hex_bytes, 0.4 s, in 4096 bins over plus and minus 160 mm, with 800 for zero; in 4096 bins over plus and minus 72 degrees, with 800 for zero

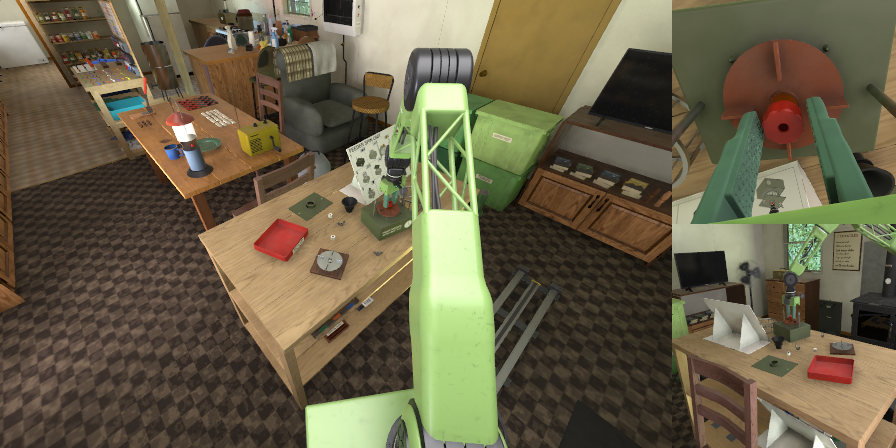R 239 770 950, 0 100 0, -80 0 -59, 36. Base. Head -8 43. Camera 892, 0 68 73, 100 0 0

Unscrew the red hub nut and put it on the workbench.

8008008007FF800839DAC800800800800800
